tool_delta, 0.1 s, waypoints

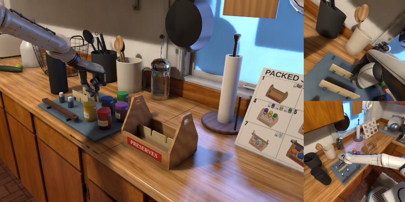R -272 438 1156, 7 100 7, 75 -10 65, 0, tips 21 54 176, 23 77 179, 9 62 106, -14 57 94, -30 55 85. Base. Camera 495, 1 38 92, 100 -2 0

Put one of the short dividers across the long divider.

R498503461500500500500t504532487i506468484m500499495r500500496l501500496 B500501500
